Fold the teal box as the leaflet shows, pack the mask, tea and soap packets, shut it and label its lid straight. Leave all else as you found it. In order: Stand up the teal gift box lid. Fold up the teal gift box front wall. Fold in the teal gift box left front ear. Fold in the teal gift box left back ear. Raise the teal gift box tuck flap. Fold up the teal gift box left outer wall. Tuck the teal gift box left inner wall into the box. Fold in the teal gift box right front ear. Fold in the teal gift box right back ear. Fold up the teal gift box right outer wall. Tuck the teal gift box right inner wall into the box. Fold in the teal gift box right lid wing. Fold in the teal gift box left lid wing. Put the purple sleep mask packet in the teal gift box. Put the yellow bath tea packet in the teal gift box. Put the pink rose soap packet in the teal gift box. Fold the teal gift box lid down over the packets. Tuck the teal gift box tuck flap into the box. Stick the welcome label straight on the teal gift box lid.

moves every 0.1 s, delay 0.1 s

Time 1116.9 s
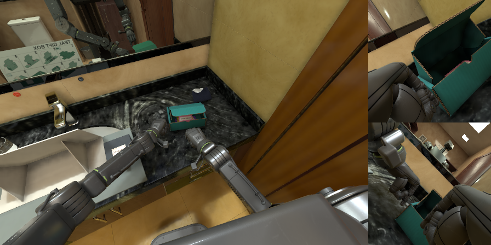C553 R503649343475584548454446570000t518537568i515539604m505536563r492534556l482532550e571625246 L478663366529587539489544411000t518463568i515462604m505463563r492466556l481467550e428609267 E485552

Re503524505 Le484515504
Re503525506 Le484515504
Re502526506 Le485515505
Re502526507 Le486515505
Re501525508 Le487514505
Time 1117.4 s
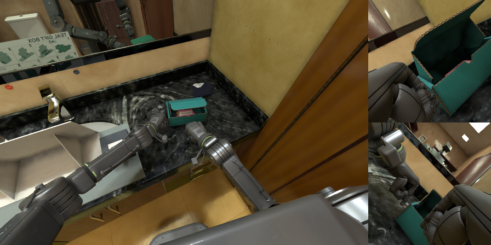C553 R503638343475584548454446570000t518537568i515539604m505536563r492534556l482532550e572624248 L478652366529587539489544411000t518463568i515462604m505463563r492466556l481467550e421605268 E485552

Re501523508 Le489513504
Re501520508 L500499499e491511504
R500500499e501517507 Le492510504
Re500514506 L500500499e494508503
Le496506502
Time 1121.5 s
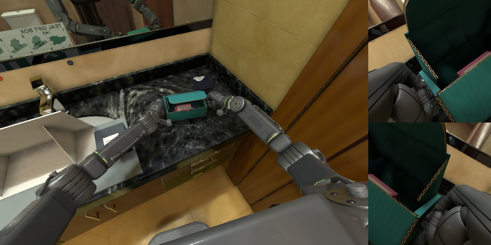C553 R527646391458587525461457582000t518537568i514540605m505536563r492534556l482532550e581605293 L475646377521588542506542409000t518463568i514459605m505463563r492466556l481467550e428603274 E485552

R484499490 L495499475
R484499489 L495499474
R483499489 L495499474
R483499489 L495499474
R483499490 L495500474
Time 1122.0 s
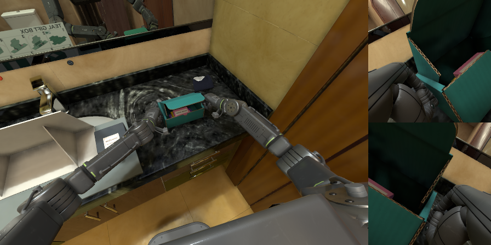C553 R522646388458587525461457582000t518537568i514542605m505536563r492534556l482532550e581606292 L472646367521588542506542409000t518463568i515461604m505463563r492466556l481467550e420607266 E485552

R485499491i500499500 L497500479i499497501
L499500487i499496501
Ri500498499
hold
L501499499
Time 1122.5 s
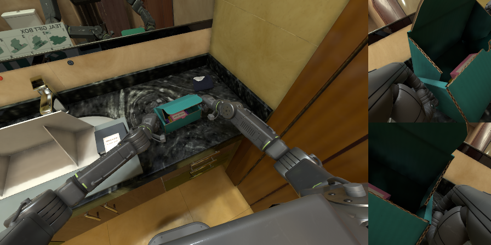C553 R517646386457587525461457582000t518537568i514543605m505536563r492534556l482532550e580608291 L471646360521588542506542410000t518463568i515462604m505463563r492466556l481467550e416609261 E485552

Ri501497499
R499498498i501496499 L500499499
R504497500 L495497498
R511495500500499499500 L488495498499501500500
R519489491499497497500i500497499 L480491506496504501500i499494502
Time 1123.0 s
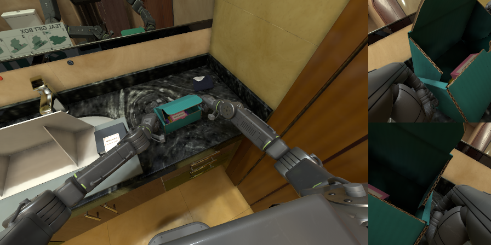C553 R518646386457587525461457582000t518537568i515540604m505536563r492534556l482532550e580608291 L470646359522588542505542409000t518463568i515461604m505463563r492466556l481467550e415609261 E485552

R525484478498494494500i499500500 L475488515492507502500i499497501e478464524
R528478465497491491500i500501500 L474486526489510504500i500499500
R527474456496489490500 L474486532486512505500i500502499
R519470452497489489500 L477487536486513506500
R509466451497489488500 L482488537486512506500i500501500
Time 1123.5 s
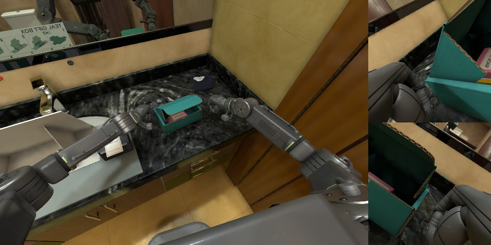C553 R529638374464592518449465578000t518537568i515538604m505536563r492534556l482532550e593602286 L460642368522594526491529405000t518463568i514460604m505463563r492466556l481467550e408594270 E485552

R496463451498490488500i500501500 L490490533489510505500i500502500
R486461453499491488500 L499492528492508504500i500501500
R476464457500493489500i500501500 L509495519495507503500i500499500
R468467463500494490500i499500500 L516498512496505502500i500499500
R460473471501495491500 L517500506498504501500
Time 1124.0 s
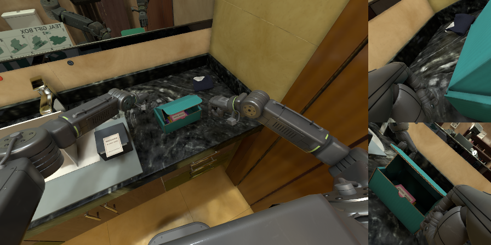C553 R526624355479597513434476571000t518537568i515537604m505536563r492534556l482532550e605593282 L458640380518598510477514404000t518463568i515461604m505463563r492466556l481467550e418578286 E485552

R454478478501495493500i500501501 L515501501499502501500
R449484483501496494500i500502501 L511502496i500499500
R446486485501497495500i500502501 L507501493
R445487487501497495500 L504500493i500499500
R448488487501497496500e458505531 Li499497501
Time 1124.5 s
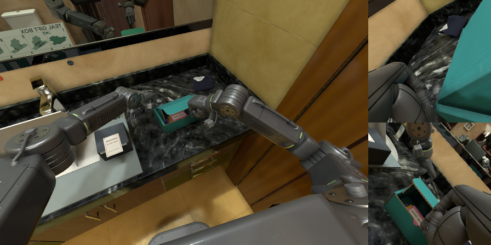C553 R506616347488598514428482567000t518537568i515540604m505536563r492534556l482532550e593598290 L464640380517598508474513404000t518464568i515463604m505463563r492466556l481467550e423578288 E485552

R463491491501498497500e472498524
Li499496501
Li500498501
hold
hold
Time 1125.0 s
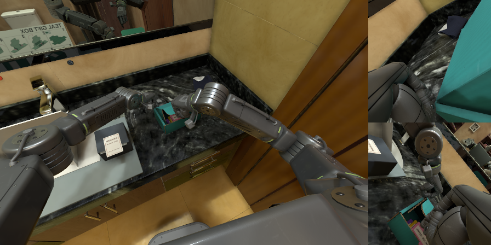C553 R495613344491599514426484565000t518537568i515540605m505536563r492534556l482532550e582599299 L464640380517598509474513404000t518463568i515461604m505463563r492466556l481467550e423578288 E485552

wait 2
L500499498
L501499497
hold
L500498497
hold
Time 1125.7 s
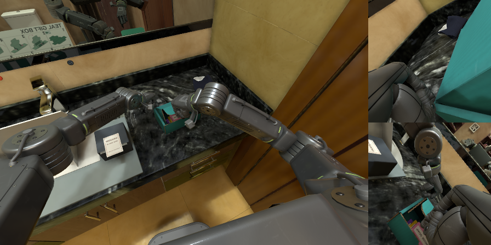C553 R495614344491599514426484565000t518537568i515540605m505536563r492534556l482532550e582599299 L464640380517598508474513404000t518463568i515459605m505463563r492466556l481467550e423578288 E485552

hold
hold
R497502502
R494505505
R493508508500501500500
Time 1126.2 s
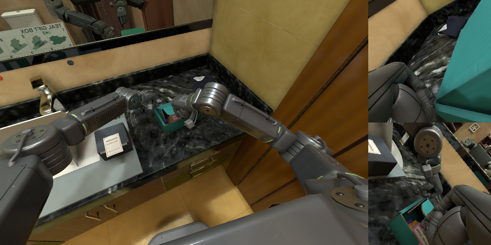C553 R494614345491599514426484565000t518537568i515540605m505536563r492534556l482532550e582599299 L464640380517598509474513404000t518463568i515459605m505463563r492466556l481467550e422578288 E485552

R493510508
R494512507
R495514504501501500500
R497516503
R498517502502501502500
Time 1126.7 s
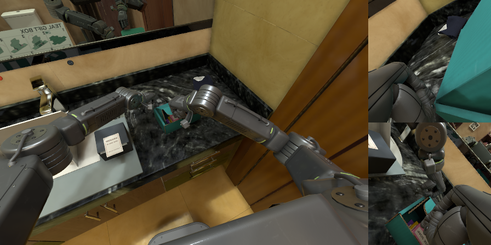C553 R492619348491599514427484566000t518537568i515539604m505536563r492534556l482532550e579601299 L464640379517598508474513404000t518463568i515459605m505463563r492466556l481467550e422578288 E485552

R498517503504501503500i499502501 Li500501500
R498518504505502505500 Li500502499
R497517505507503507500 Li500503499
R497516505508504509500i499503501
R497511504507504507500i499506502 Li500503499
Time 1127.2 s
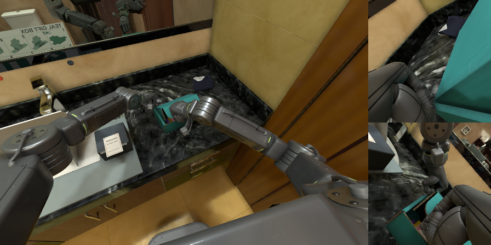C553 R491626350485597521430475567000t518537568i515536603m505536563r492534556l482532550e580605295 L464640380517598509474513404000t518463568i514458605m505463563r492466556l481467550e422578288 E485552

R498506502
Ri499507502
Ri499505502
Li500504499
Ri499505502
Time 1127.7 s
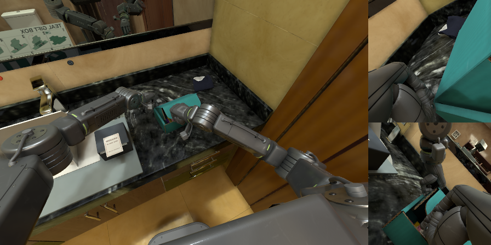C553 R490629351482595526433468567000t518537568i515537604m505536563r492534556l482532550e580608291 L464640380517598509474513404000t518463568i514458605m505463563r492466556l481467550e422578288 E485552

Ri498508502 Li501504498
R498502502502501502500 Li501505498
R496505506505503505500
R495508509508505507500i498507502
R494509511510506509500 Li501506498
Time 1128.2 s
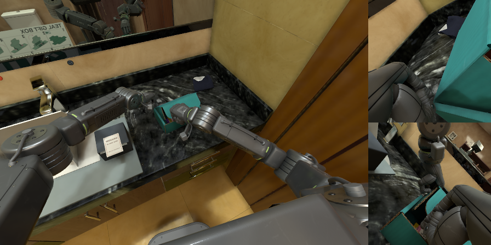C553 R490630353479593529435464567000t518537568i515539604m505536563r492534556l482532550e580609290 L464640380517598509474513404000t518463568i514458605m505463563r492466556l481467550e422578288 E485552

R493508513510506509500i498508502
R491507513510506509500
R491505513510504508500 Li501506498
R491505513509503507500i499507502 Li501506498
R491503514509502507500
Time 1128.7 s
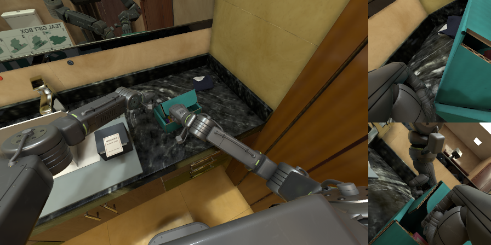C553 R486633359470585544446447566000t518537568i514541605m505536563r492534556l482532550e574616283 L464640380517598509474513404000t518463568i514460605m505463563r492466556l481467550e422578288 E485552

R491502514509501507500
R493501511507501505500i499503501 Li500503499
R496500506504500503500i499503500
R498500502i500499500m501501499
Ri500498499 L501499498
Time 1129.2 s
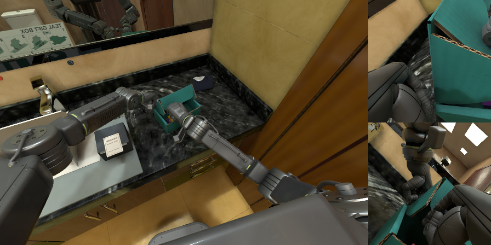C553 R483633364465577552452437561000t518537568i514545606m505536563r492534556l482532550e569619280 L464640380517598509474513404000t518463568i515462604m505463563r492466556l481467550e423578288 E485552

Ri500499500 Li500502499
Ri500497499
Ri501497499
Rm500500501
Ri500498499 Li500499500
Ri500499500m499500501
Li500498501
Li500501500
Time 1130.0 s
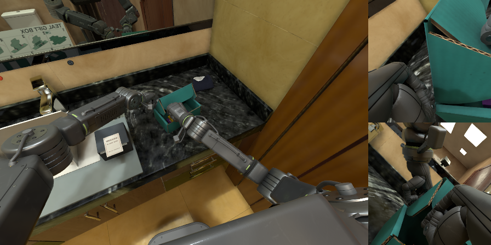C553 R483633364464577553452436560000t518537568i514541604m506537562r492534556l482532550e568619280 L464640380517598509474513404000t518463568i515462604m505463563r492466556l481467550e423578288 E485552

Li499500500
Rm500500501
R500499497 Li500499500
R504498492498497498500
R509498486497495497500
R513497482496493496500
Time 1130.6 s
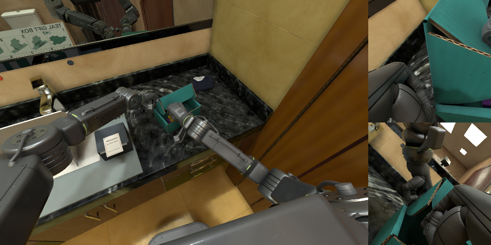C553 R484633363464578552451437560000t518537568i515540605m505536563r492534556l482532550e569619280 L464640380517598509474513404000t518463568i515461604m505463563r492466556l481467550e423578288 E485552

R514498479495493496500
R515497478495494496500
R515498477496495496500
R516497477497497497500
R516495477498498498500
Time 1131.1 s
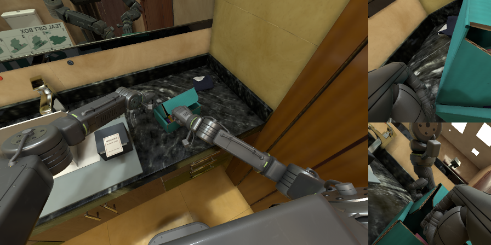C553 R489632355464582544443443559000t518537568i515540605m505537563r492534556l482532550e581614281 L464640380517598508474513404000t518463568i515462604m505463563r492466556l481467550e422578288 E485552

R515488478m500500499
R513484481500500500500e519490495
R509486487e513492498
Li499498501
hold
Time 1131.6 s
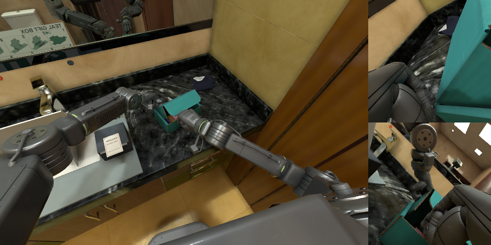C553 R496628347465583543441445559000t518537568i515540605m505537562r492534556l482532550e590610278 L464640380517598509474513404000t518463568i515462604m505463563r492466556l481467550e422578288 E485552

Li499497501
hold
Li500499500
R497493500501502501500
R494482501503505503500
R490476505505506504500 L500499497
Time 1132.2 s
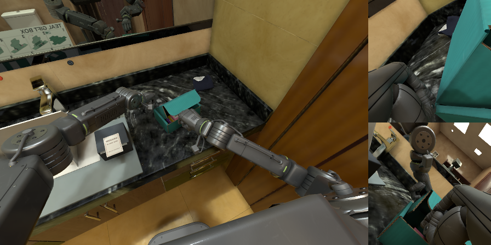C553 R496627347465583543442445560000t518537568i515540605m505537562r492534556l482532550e590610277 L464640380517598508474513404000t518463568i515461604m505463563r492466556l481467550e422578288 E485552

R487475512505504504500 Li500499500
R484482517504502504500
R484490519504501503500 L500499497
R486500516504501503500 Li500499500e500498501
R489508512
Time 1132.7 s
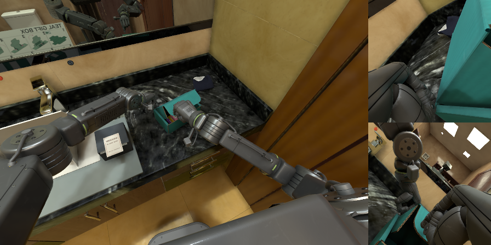C553 R490619352463579549448438559000t518537568i515540605m505537562r492534556l482532550e583614280 L465640379517598509474513404000t518463568i515462604m505463563r492466556l481467550e422578288 E485552

R492513509502500502500 L500499497i499497501
R493514508
R492512509 L500499497
R491509511 L500499497i499498501
R492505510i499503501
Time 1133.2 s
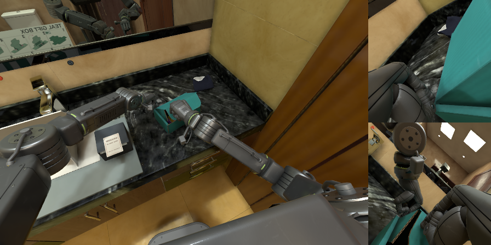C553 R486623357461576552450435558000t518537568i515538604m505537562r492534556l482532550e577616280 L464640379517598509474513404000t518463568i514460605m505463563r492466556l481467550e421577288 E485552

L501500497
hold
Ri499506502 Li500501500
R499500500 L502499497
Ri499507502 Li500502499
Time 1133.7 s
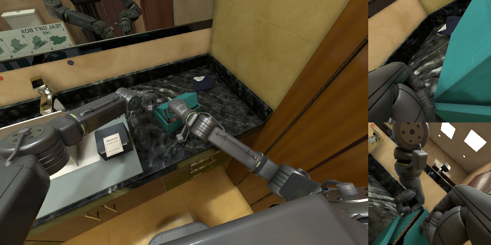C553 R485624360461576552450435558000t518537568i515537603m505537562r492534556l482532550e575616282 L465640379517598509474513404000t518463568i514456606m505463563r492466556l481467550e421577288 E485552

Li501504499
Ri499506502 Li501505499
hold
Li501506498
Ri498508502 Li501505498
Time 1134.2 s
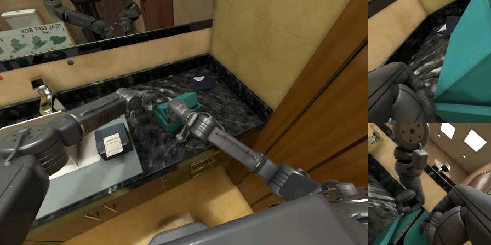C553 R485624360461576552450435558000t518537568i515538604m505537562r492534556l482532550e575616282 L465640378517598509474513404000t518463568i514456606m505463563r492466556l481467550e421577288 E485552

Ri498509503
R500501500 Li501508497
R501505499
R502510497i499507502
R502513496i499506502 Li501508497
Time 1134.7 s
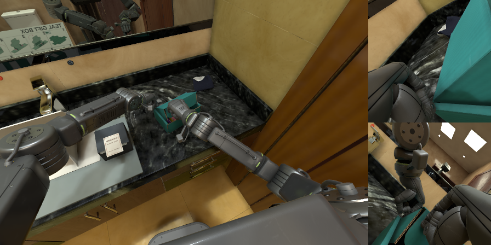C553 R485625360461576552450435557000t518537568i514540604m505537562r492534556l482532550e575616282 L465640378517598509474513404000t518463568i514457605m505463563r492466556l481467550e421577288 E485552

R503514496 Li501509497
R503514495
R503514495 Li502509497
R503514495i499506502
R503514495 Li501507497
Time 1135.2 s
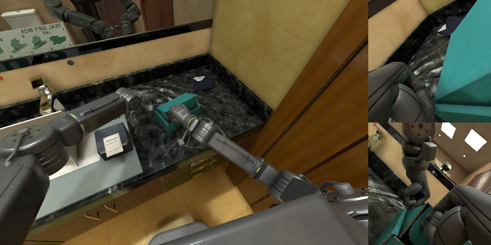C553 R486630358461576552450435558000t518537568i514541605m505537562r492534556l482532550e575618278 L465640378517598509474513404000t518463568i514460605m505463563r492466556l481467550e421577287 E485552

R503513495
R503512495i499504501
Ri499503501
hold
Ri499502501m500500501
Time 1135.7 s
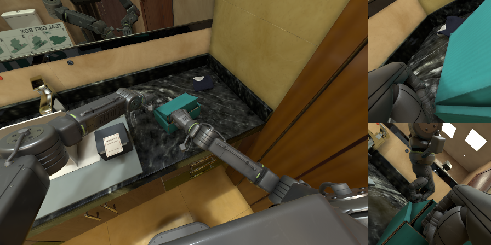C553 R487635356461576552450435557000t518537568i514542605m505536562r492534556l482532550e575620274 L465640378517598509474513404000t518463568i515462604m505463563r492466556l481467550e421577288 E485552

hold
hold
Ri499502501 Li501505498
hold
R501500498 Li501504498
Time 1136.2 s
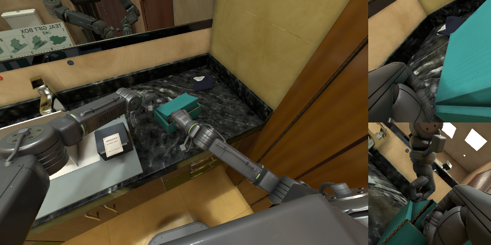C553 R487636356461576552450435557000t518537568i514541605m505536562r492534556l482532550e575620274 L465640378517598509474513404000t518463568i515462604m505463563r492466556l481467550e421577288 E485552

R504499495499499499500i499502501 Li501503499
R507498492498498498500i499503501m500501500 Li500502499
R509495490498498498500
R511491491498498497500
R512485493497499497500i500499500 L500499498i500501500
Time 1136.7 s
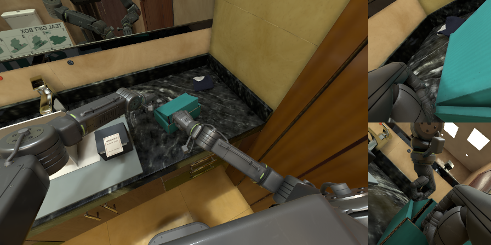C553 R489635354462578550448437558000t518537568i514542605m505537563r492534556l482532550e578618274 L465640378517598508474513404000t518463568i515463603m505463563r492466556l481467550e421577287 E485552

R512480497496499497500i500498499
R512476502496499496500i500497499m500499500
R512473509496499496500 Li499498500
R511471515496500496500i500499500 Li500499500
R509474517496500497500
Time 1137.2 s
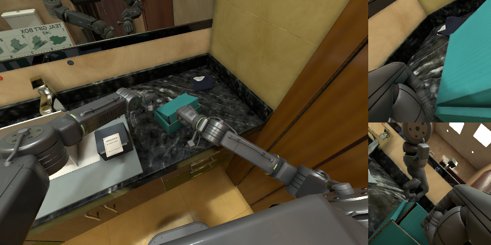C553 R494628354465582546444443560000t518537568i514541605m505536563r492534556l482532550e586611280 L465640378517598509474513404000t518463568i515463604m505463563r492466556l481467550e421577288 E485552

R506483511 Li499496501
R503491505
hold
Li500499501
hold
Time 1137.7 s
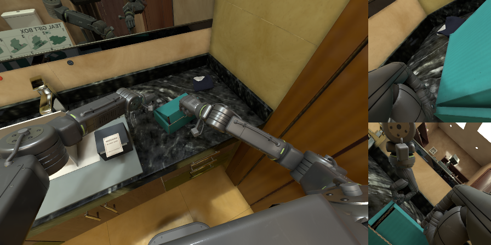C553 R497621359467584543443446562000t518537568i514540605m505536563r492534556l482532550e589605287 L465640378517598508474513404000t518464568i515462604m505463563r492466556l481467550e421577287 E485552

R499500500
R497501509499500499500 Li500499501
R493502521499501498500e488494518
R491504528498501498500
R492506529
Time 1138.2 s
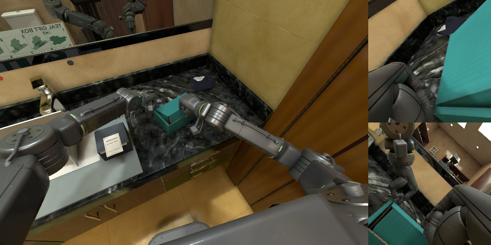C553 R496621362468585542442447562000t518537568i514540605m505536563r492534556l482532550e587605289 L465640378517598509474513404000t518463568i515461604m505463563r492466556l481467550e421577288 E485552

R495511519499500499500
R500515508
R503518499
R504518495
R504518494
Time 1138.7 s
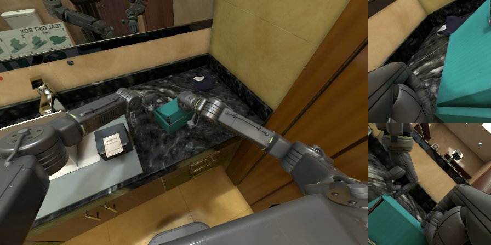C553 R495627369469586541442449563000t518537568i514540605m505536563r492534556l482532550e583604293 L465640378517598508474513404000t518463568i515461604m505463563r492466556l481467550e421577287 E485552

R504518494
R503517495
R502515495
R502513496
R502513496
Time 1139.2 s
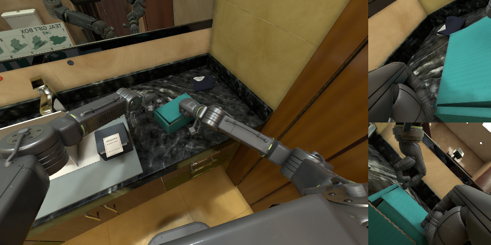C553 R496634367469586541442449563000t518537568i514541605m505536563r492534556l482532550e583607289 L465640378517598508474513404000t518463568i515461604m505463563r492466556l481467550e421577287 E485552

R501509497
hold
hold
R500500499
Ri500498499
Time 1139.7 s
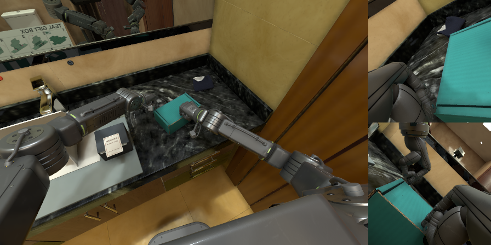C553 R497638367469586541442449563000t518537568i514541605m505536563r492534556l482532550e583608288 L465640378517598509474513404000t518463568i515461604m505463563r492466556l481467550e421577287 E485552

hold
hold
R502490500499501499500i501497499 L497493499
R504482502i501496499 L495485500501499500500
R510476507499500499500 L497475498504497499500
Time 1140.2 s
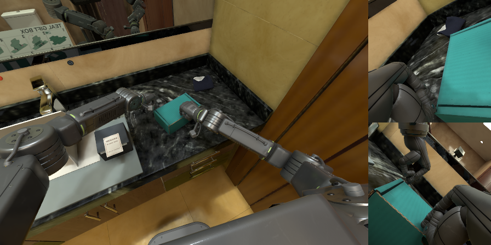C553 R497637367470586541442450564000t518537568i515540604m505536563r492534556l482532550e583608288 L464639378517598509474513404000t518463568i515461604m505463563r492466556l481467550e421577287 E485552

R516477512499500499500i500501500 L501468494507496498500
R523480519498499498500 L506466486510497498500
R527483524498499498500 L510466479512498498500
R531485528498498498500 L514467472514500498500
R532486530498498498500i499500500 L517468466515502498500
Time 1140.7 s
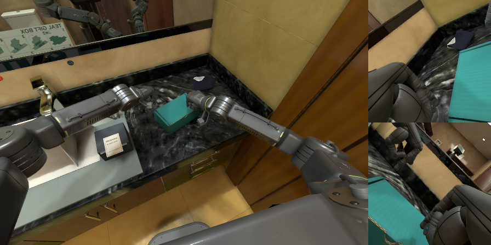C553 R506628374472588538440453565000t518537568i515538604m505536563r492534556l482532550e589599294 L466627374518596521479525406000t518463568i515461604m505463563r492466556l481467550e411574284 E485552

R533486530498499497500 L518469463516503499500e476513478
R532487528498499497500i500501500 L517471464515503499500
R523490519i500502501 L512480474511503499500
R512494510
Ri500501500 L502497494
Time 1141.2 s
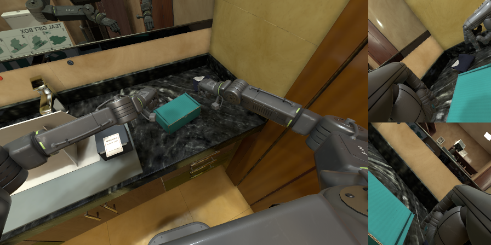C553 R518624386474590535437457565000t518537568i515538604m505536563r492534556l482532550e594585301 L473615362520590539476544413000t518463568i515461604m505463563r492466556l481467550e401579275 E485552

Ri500501500
hold
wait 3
R499498498
hold
hold
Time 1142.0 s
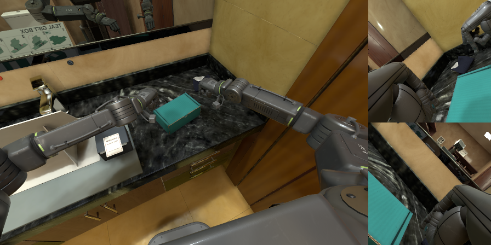C553 R518623386474590535437457565000t518537568i515538604m505536563r492534556l482532550e594584301 L473614362521589540476544414000t518463568i515461604m505463563r492466556l481467550e401579274 E485552

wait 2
Lt500500506i499491502
Lt498506524i497475504
Lt496526536i497460502l501500500
Lt496542529i499460499
Lt497541514i500469496
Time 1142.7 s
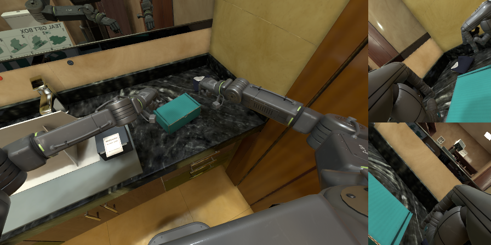C553 R518623386474590535437457565000t518537568i515538604m505536563r492534556l482532550e594584301 L473614362521589540475544414013t515475597i512435608m505463563r492466556l482467550e401579274 E485552

Lt499524502
Lt499511498
Lt500504499
hold
hold
L487501484503501500500t500493501i500503501
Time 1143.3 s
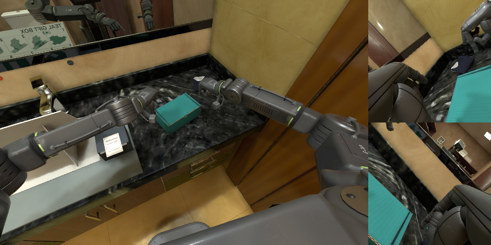C553 R518623386474590535437457565000t518537568i515538604m505536563r492534556l482532550e594584301 L473614362521589540475544414060t513510603i513412604m505463563r492466556l482467550e401579274 E485552

L474502468505502499500t500489501i500508501
L464504456507503498500t500488501i500511501
R498498498500500500500 L461504452507504498500t500488500i500512500
R499499498 L461504452508504498500t500489500i500512500
L462504453507504499500t500488500i500512500
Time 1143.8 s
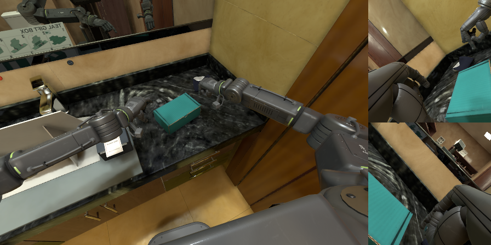C553 R518623386474590535437457565000t518537568i515538604m505536563r492534556l482532550e595584301 L463615350523586545474550418042t513497605i513423605m505463563r492466556l482467550e391583261 E485552

L462505453508504499500t500488500i500513500e472497440
L462505453507504499500t500497500i500503500m500500499e476495439
L462505452507505498500t500495499i500504499m500500497r500500498l500500498e481495436
L462505452507504498500t500501500i500503500m500500499r499500500l501500500e487497434
L464504455507504498500t500497500m500500501r500500501
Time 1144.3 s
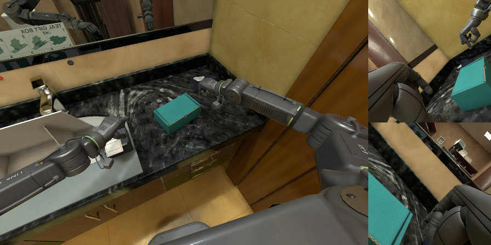C553 R518623386474590535437457565000t518537568i515538604m505536563r492534556l482532550e595584301 L447617331527580553470560425023t513485605i513436605m505463562r492466555l482467550e379583235 E485552

L467504458507504499500t500497500i500504500m500500501r500500501l501500500
L470505461507504499500t500498500i500501500m500500501l500500501
L470506462506504499500t500497500i500503500l499500500
L470508463505503499500t499500500i500499500
L471511466505502500500
